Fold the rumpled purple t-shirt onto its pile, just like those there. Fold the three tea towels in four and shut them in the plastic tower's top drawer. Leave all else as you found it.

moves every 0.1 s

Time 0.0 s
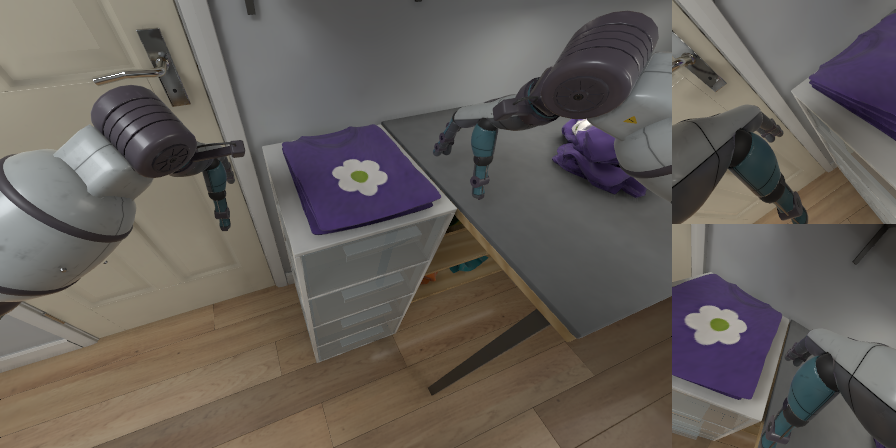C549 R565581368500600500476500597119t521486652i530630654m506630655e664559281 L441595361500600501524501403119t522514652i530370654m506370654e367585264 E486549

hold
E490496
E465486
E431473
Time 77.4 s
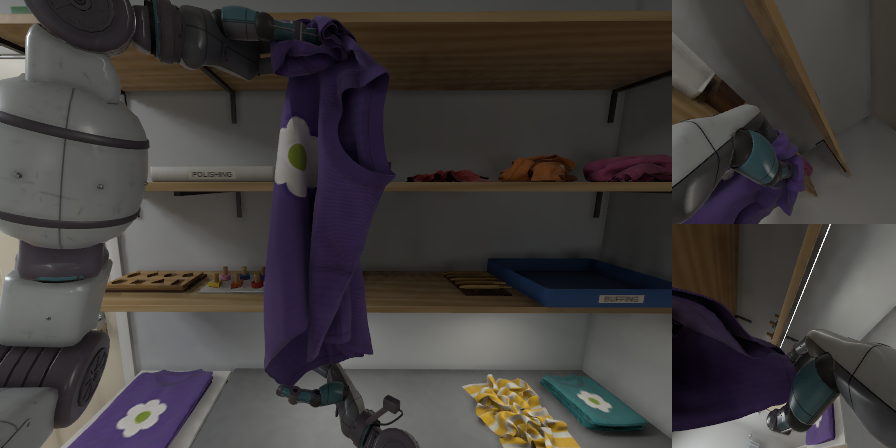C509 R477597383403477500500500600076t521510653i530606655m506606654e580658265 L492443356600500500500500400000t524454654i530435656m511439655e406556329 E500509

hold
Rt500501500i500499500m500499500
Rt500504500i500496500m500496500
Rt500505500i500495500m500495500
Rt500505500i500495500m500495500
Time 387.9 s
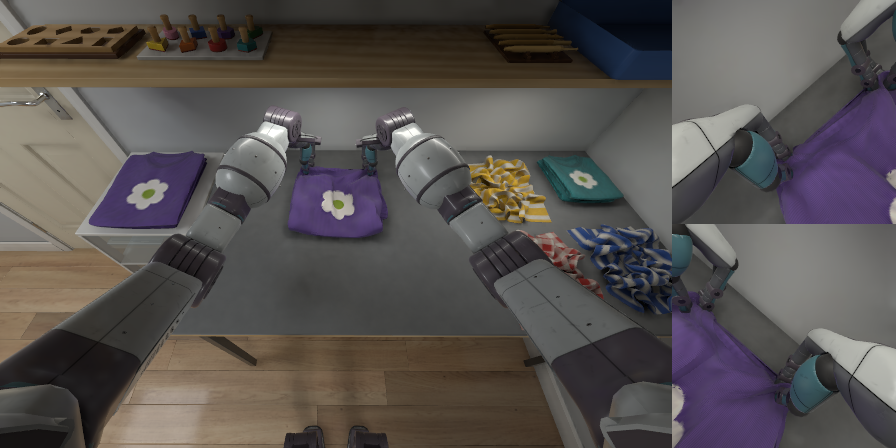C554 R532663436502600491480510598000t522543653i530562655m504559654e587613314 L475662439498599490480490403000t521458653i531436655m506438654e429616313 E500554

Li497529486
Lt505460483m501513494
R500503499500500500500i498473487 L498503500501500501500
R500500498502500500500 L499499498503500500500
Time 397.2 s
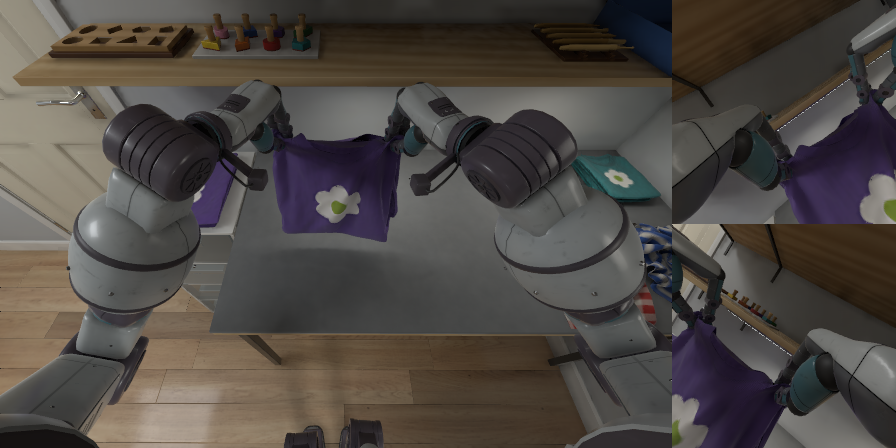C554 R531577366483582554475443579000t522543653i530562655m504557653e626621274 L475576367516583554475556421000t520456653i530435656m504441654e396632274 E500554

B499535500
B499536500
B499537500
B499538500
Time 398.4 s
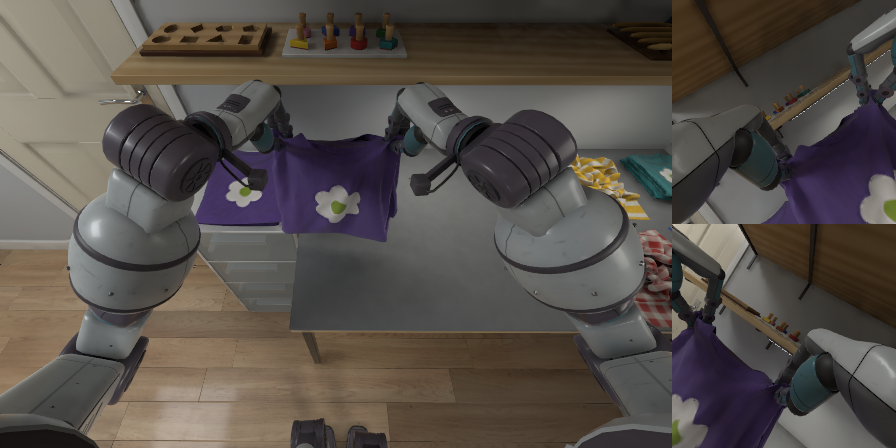C554 R531578366483582554475443579000t522543653i530562655m504557653e626621274 L475576367516583554475556421000t520456653i530435656m504441654e396632274 E500554

B498541500
B499541500
B499541500
B499540500
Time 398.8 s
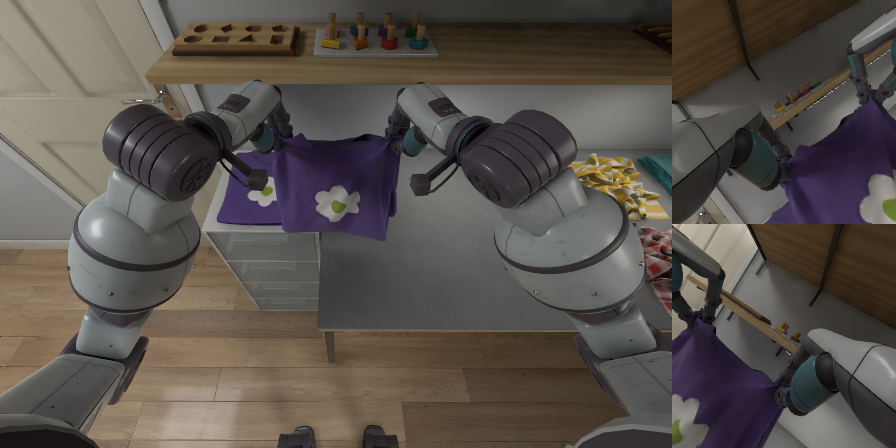C554 R531577366483582554475443579000t522543653i530562655m504557653e626621275 L475576367516583554475556421000t520456653i530435656m504441654e396632274 E500554

B499539500
B499538500
B498537500
B498536500
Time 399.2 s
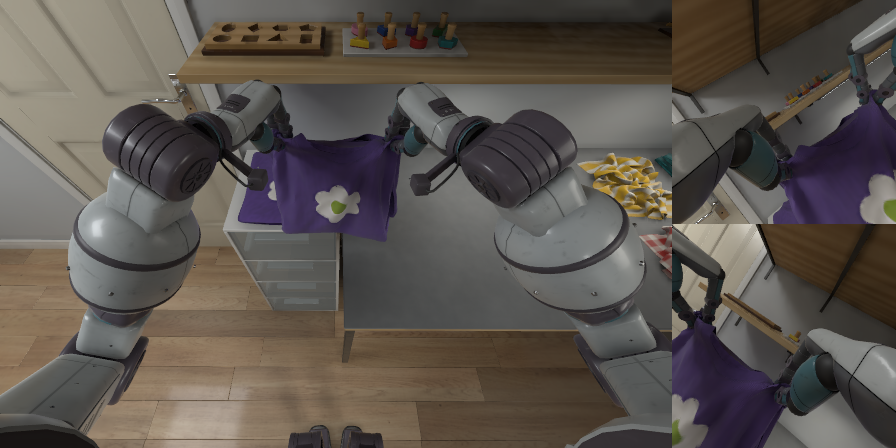C554 R531578366483582554475443579000t522543653i530562655m504557653e626621274 L475576367516583554475556421000t520456653i530435656m504441654e396632274 E500554

B499535500
B499534500
B499532500
B499531500
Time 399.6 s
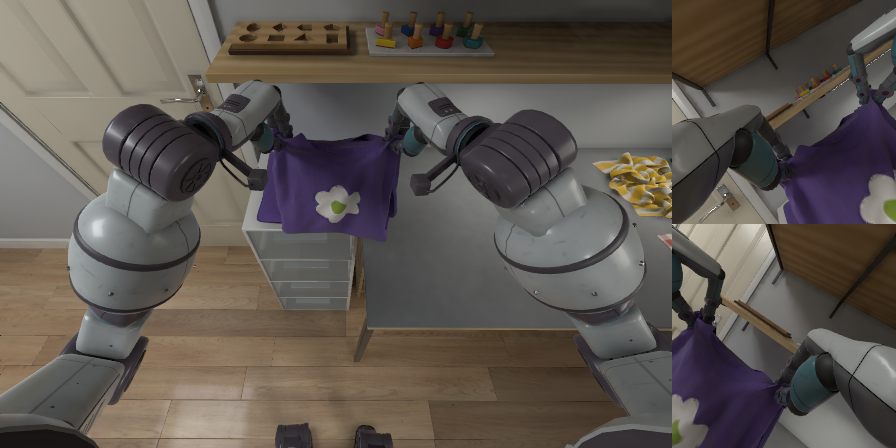C554 R531578366483582554475443579000t522543653i530562655m504557653e626621274 L475576367516583554475556421000t520456653i530435656m504441654e396632274 E500554

B499529500
B499527500
B499525500
B500524500
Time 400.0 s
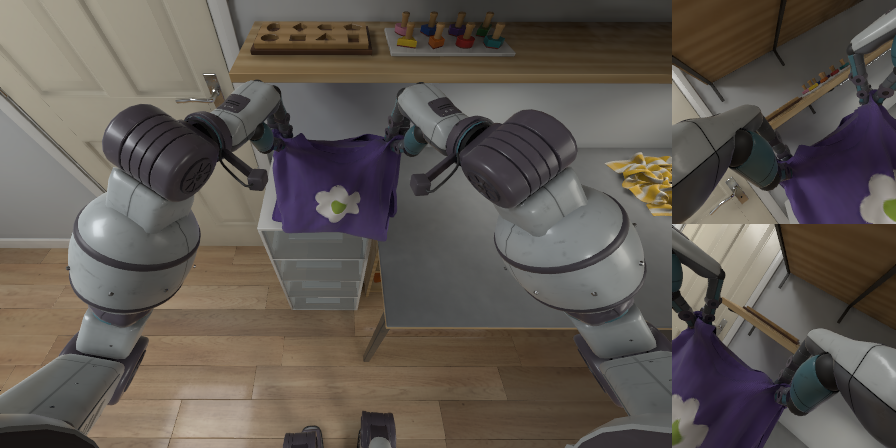C554 R531577366483582554475443579000t522543653i530562655m504557653e626621274 L475576367516583554475556421000t520456653i530435656m504441654e396632274 E500554

B500522500
B499520500
B499518500
B499515500
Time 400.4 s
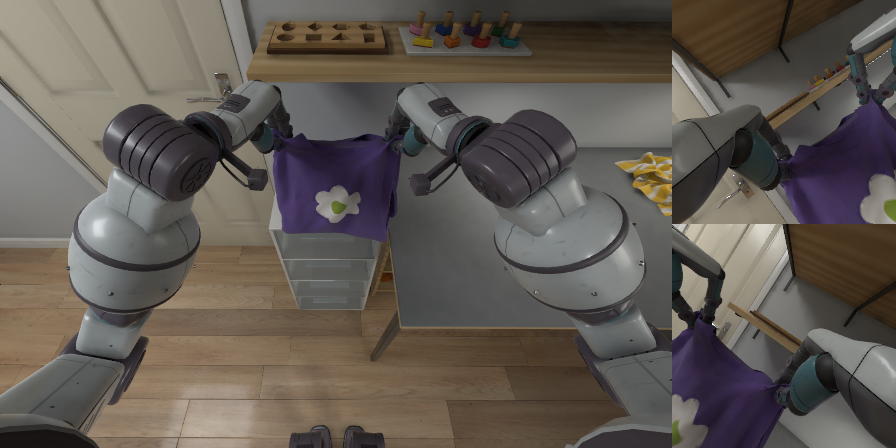C554 R531578366483582554475443579000t522543653i530562655m504557653e626621274 L475576367516583554475556421000t520456653i530435656m504441654e396632274 E500554

B500513500
B500511500
B500509500
L500500500 B500507500
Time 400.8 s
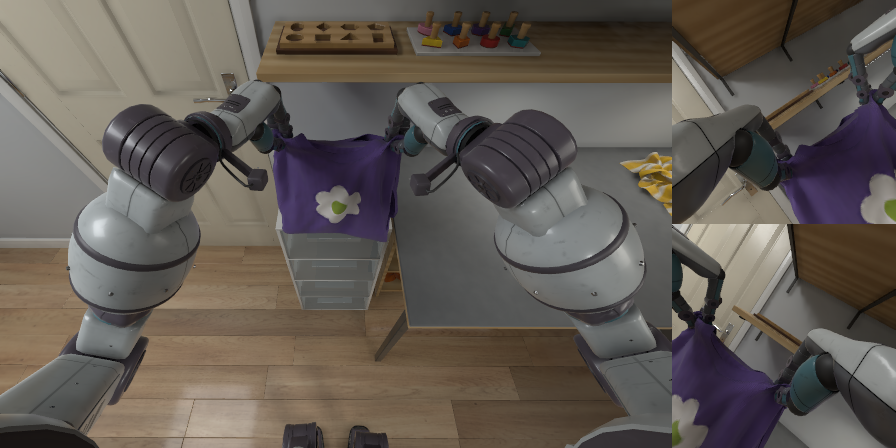C554 R531578366483582554475443579000t522543653i530562655m504557653e626621274 L475576367516583554475556421000t520456653i530435656m504441654e396632274 E500554

B500504500
hold
hold
hold
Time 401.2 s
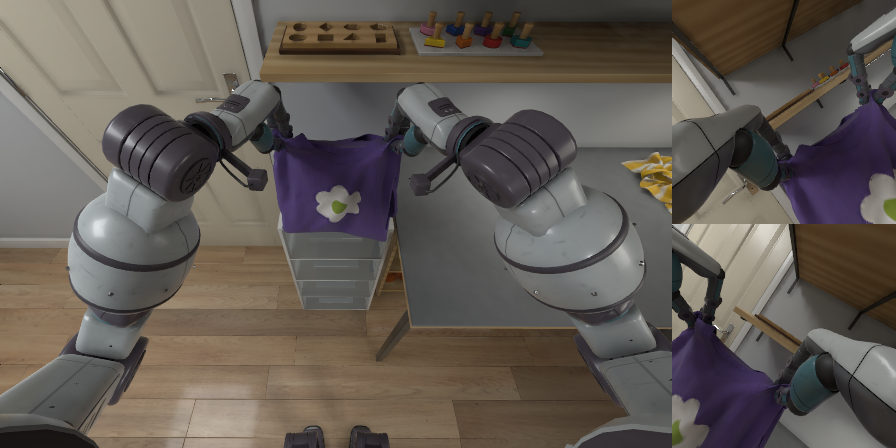C554 R531578366483582554475443579000t522543653i530562655m504557653e626621274 L475576367516583554475556421000t520456653i530435656m504441654e396632274 E500554

hold
hold
hold
hold
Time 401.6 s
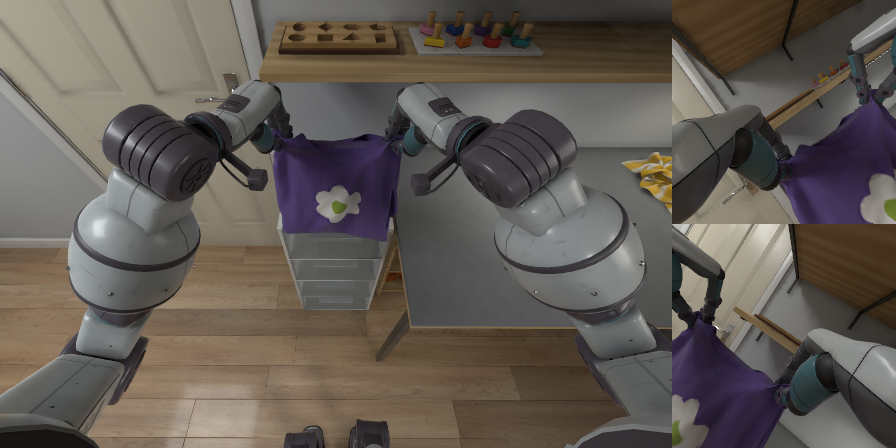C554 R531578366483582554475443579000t522543653i530562655m504557653e626621274 L475576367516583554475556421000t520456653i530435656m504441654e396632274 E500554

hold
hold
hold
hold
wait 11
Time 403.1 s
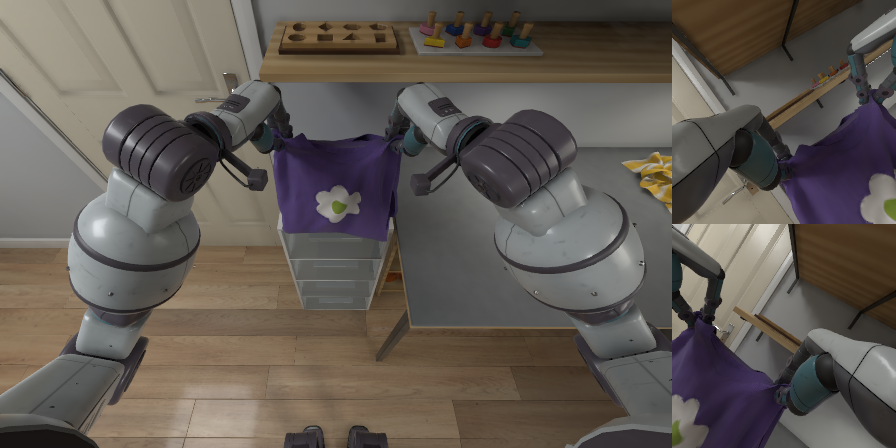C554 R531578366483582554475443579000t522544653i530562655m504557653e626621274 L475576367516583554475556421000t520456653i530435656m504441654e396632274 E500554

R500499507502501501500 L500499507502499499500
R500497515504501501500 L500498515504499499500
R500497519505502501500 L500498518505499499500
R500497519505502501500 L500497518505498498500
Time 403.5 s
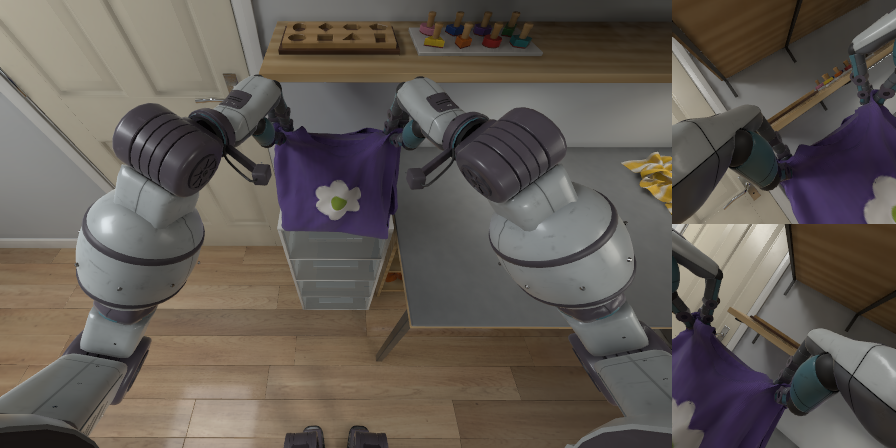C554 R531576372483580558477440576000t522544653i530562655m504557653e624622275 L475575372517580558477560423000t520456653i530435656m504441654e397633274 E500554

R500497518505502502500 L500497518505498498500
R500496517505502502500 L500497517506498498500
R500498515505502502500 L500498515506498498500
R500501514505502501500 L499501513505498499500
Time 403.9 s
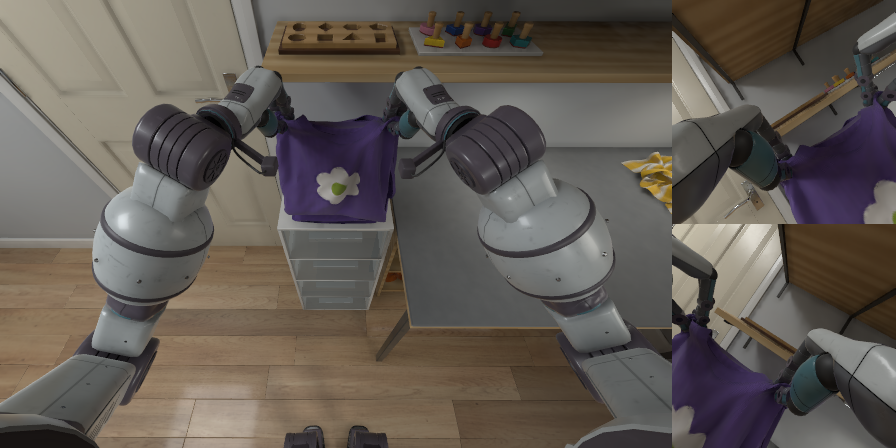C554 R531575379483575563481434573000t522544653i530562655m504557653e620625276 L475574379517575564481566427000t520456653i530435656m504441654e401634274 E500554

R500504511504501501500 L500504510504499499500
R500507507503500501500 L500507507503500499500
R500509504503500501500 L500509504
R500510502 L500511503502500500500
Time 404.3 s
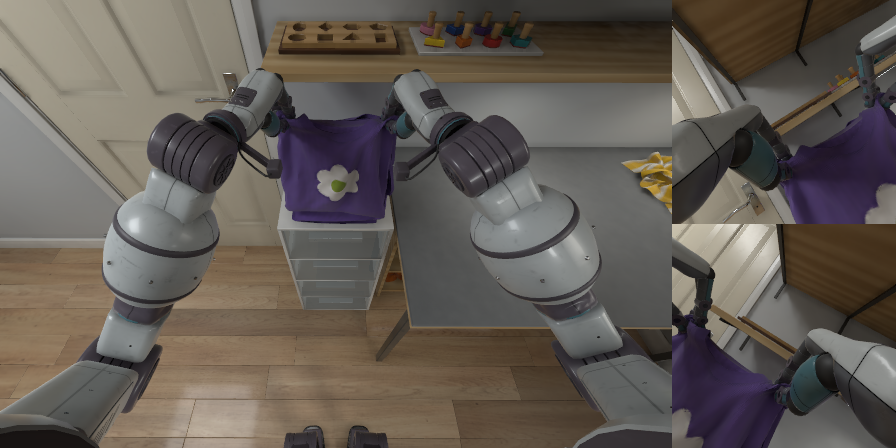C554 R531578383483572567482431570000t522544653i530562655m504557653e619627273 L475577383517573567482569430000t520456653i530435656m504441654e402636271 E500554

R500511502502500500500 L500512502503500500500
R500512502502500500500 L500512502
R500512503502500501500 L500512503502500499500
R501513505502500501500 L500512505502500499500
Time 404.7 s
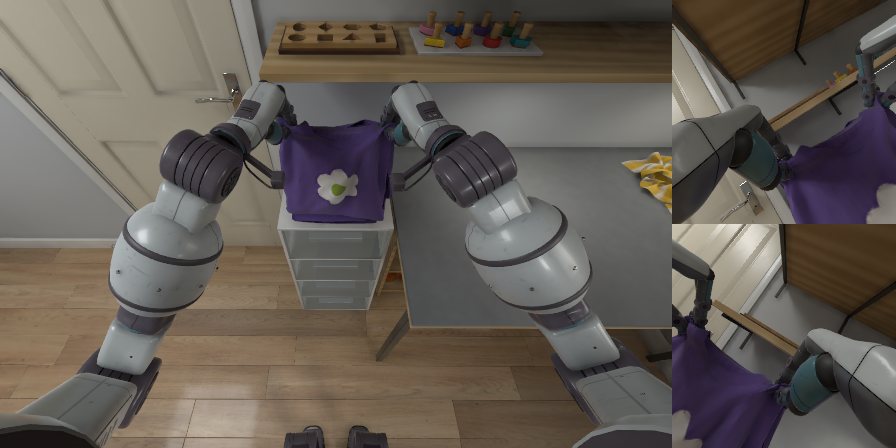C554 R531583384482570569482429568000t522544653i530562655m504557653e618630268 L475582384518570569482571432000t520456653i530435656m504441654e402639265 E500554

R500514509 L500514509502500499500
R500514513e498503496 L500515512
R500516515501500501500e497503497 L500515515501500500500
R500516516502500501500e496504497 L500515517502500500500
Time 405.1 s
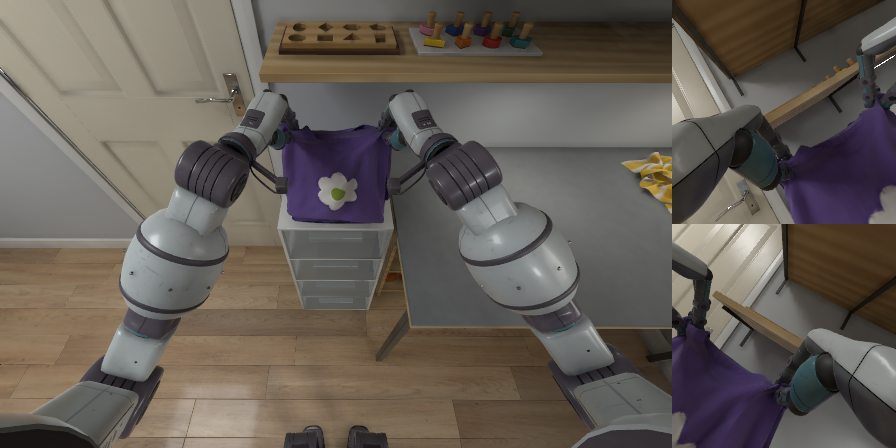C554 R531589389482569570483428567000t522544653i530562655m504557653e617631266 L475588389518569570483572433000t520456653i530435656m504441654e403640263 E500554

R500516517 L500516517
R500514517502500500500 L500515516
R500515517 L500515516501500499500
R500517516 L500516516502500499500
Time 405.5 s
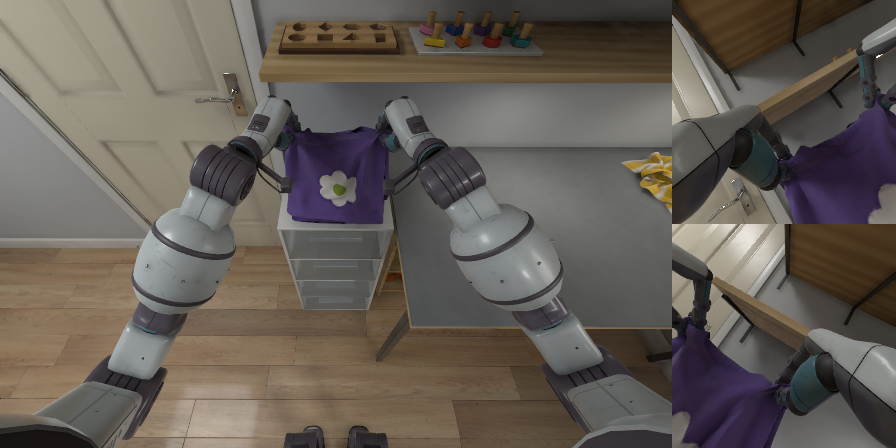C554 R531596396482568571483426566000t522544653i530562655m504557653e614633266 L475594396518568571483573434000t520456653i530435656m504441654e405641262 E500554

R501515517501500501500 L500516517
R501515517502501501500 L500516517
R500515516 L500516517501500500500
R500515516501500500500 L500515516
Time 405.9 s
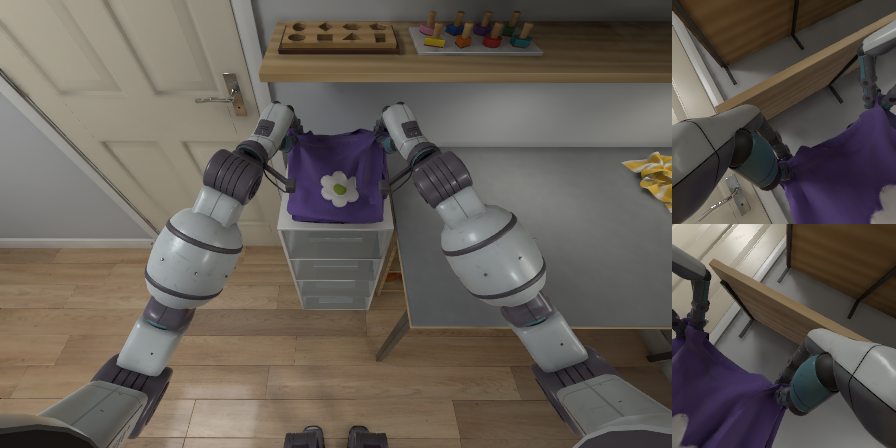C554 R531602404482567572484425565000t522544653i530562655m504557653e611635266 L475601404519567572483574435000t520456653i530435656m504441654e407642263 E500554

R500514516 L499514516
R500515516 L500514515
R500514515 L500514515
R501514515499500500500 L500514515500499500500
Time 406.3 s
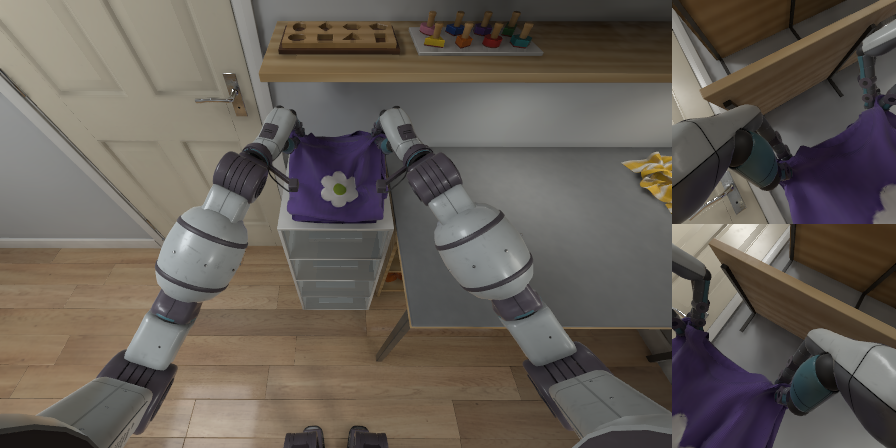C554 R531608410481566573484425564000t522544653i530562655m504557653e608636268 L475607410519567572483575436000t520456653i530435656m504441654e409642265 E500554

R501514515 L500514515499499500500
R501514515499500500500 L501515514499500500500
R500513515499500500500 L500514514
R499513515 L500514515499500500500
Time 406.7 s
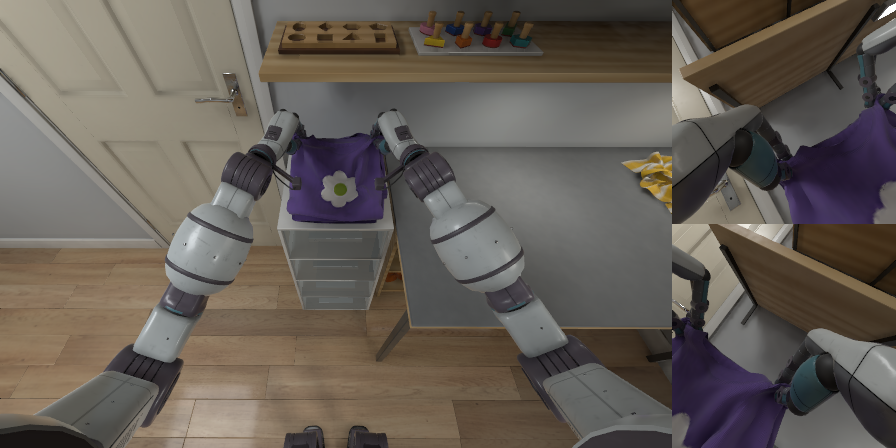C554 R531614417482568571483426565000t522544653i530562655m504557653e606635271 L475613417518568571483574435000t520456653i530435656m504441654e411642267 E500554

R500514515499500500500 L500513515
R500514515 L500514515499500500500
R501514515499500499500 L500514515
R500514514e498497509 L500513515
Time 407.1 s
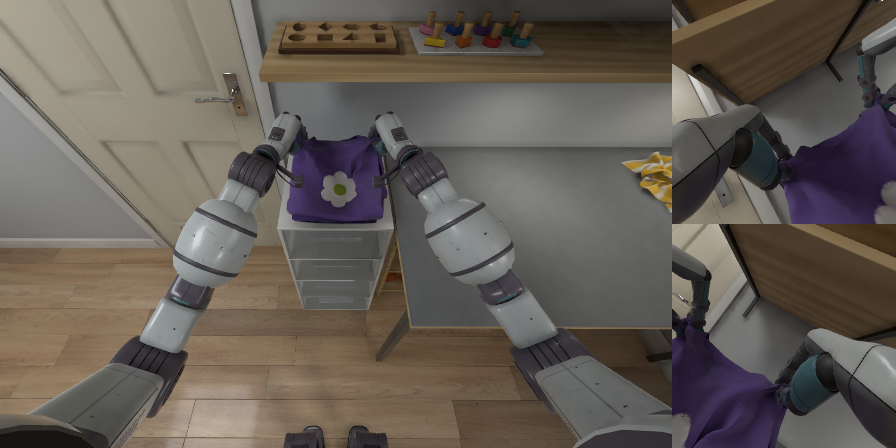C554 R531621423482569570483427567000t522544653i530562655m504557653e604635274 L475619423518569570483573433000t520456653i530435656m504441654e412641271 E500554

R501513515 L500513515499500501500
R501513514499500500500 L500513513
R500507509 L500508508
hold
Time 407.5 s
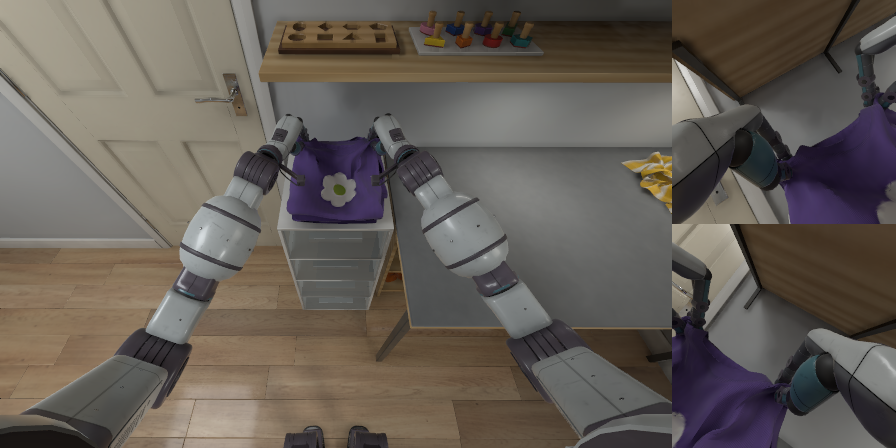C554 R531625429482570570482428567000t522544653i530562655m504557653e603634277 L475624428518570570483572433000t520456653i530435656m504441654e414640274 E500554

R500500499
hold
hold
hold
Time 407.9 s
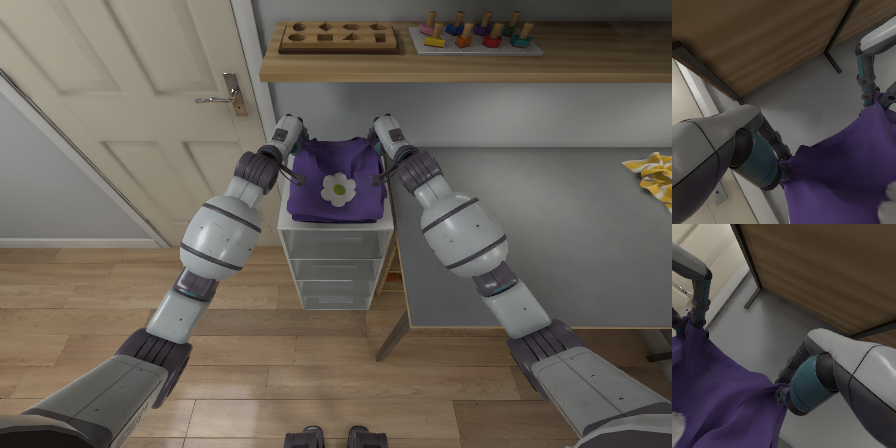C554 R531625429482570570482428567000t522544653i530562655m504557653e603634278 L475624429518570570483572433000t520456653i530435656m504441654e414640274 E500554

hold
hold
L500500500
hold
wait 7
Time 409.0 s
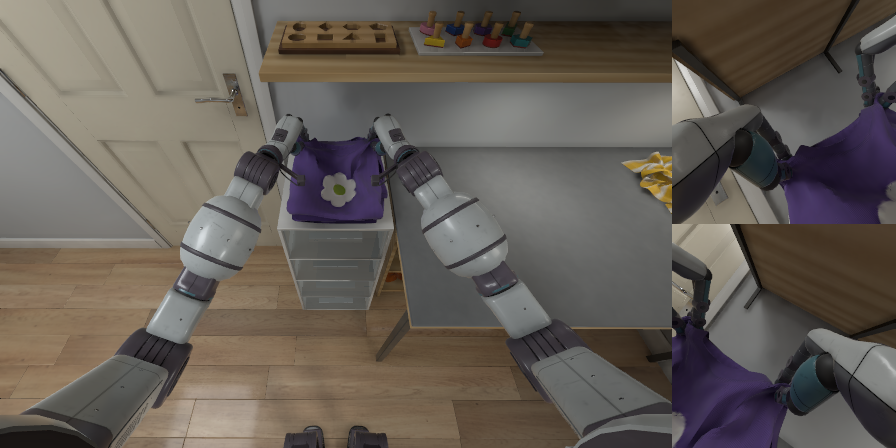C554 R531626429482570570482428567000t522544653i530562655m504557653e603634277 L475624429518570570483572433000t520456653i530435656m504441654e414640274 E500554

R500505507499500500500 L500505507499500500500
R500510514498500500500 L500509514498500500500
R500512518498500499500 L500512517498500500500
R500511518498500499500 L500513517498500501500e499492514
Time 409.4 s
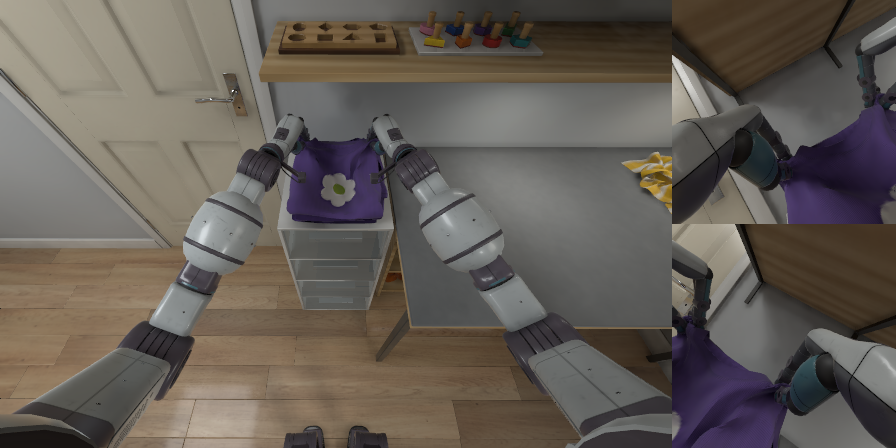C554 R531629433482571568482430569000t522544653i530562655m504557653e602633281 L475628433518571568483570431000t520456653i530435656m504441654e415638278 E500554

R500511516498500500500 L500511517498500501500e499491515
R500510515498500500500 L500510516498500500500e501492514
R501513514498500499500 L500514513498500500500e503495511
R501515513498500499500 L500516512498500501500e503496509
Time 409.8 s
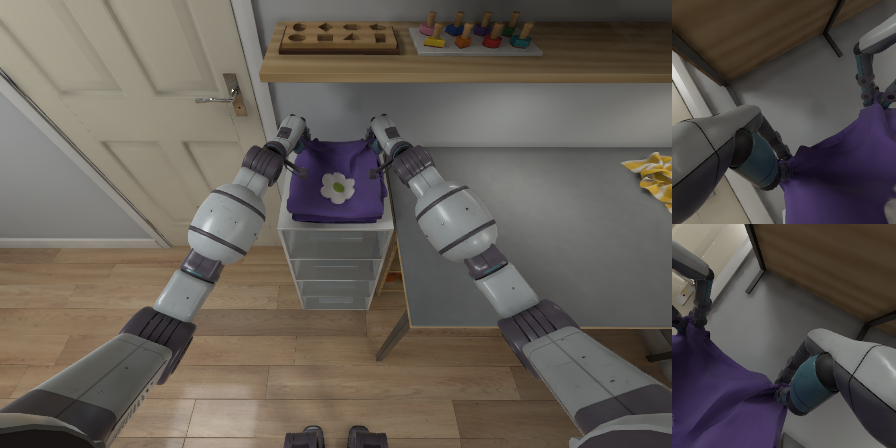C554 R531634440483573566481432571000t522544653i530562655m504557653e600630286 L475633440517573566482568429000t520456653i530435656m504441654e415635283 E500554

R500516512498500500500 L500516512498500501500e504496509
R500517512498501500500 L500515512498500500500e504496509
R500516512498501499500 L500516511498500500500e504496509
R499515511498500499500 L500516511498500501500e504496509
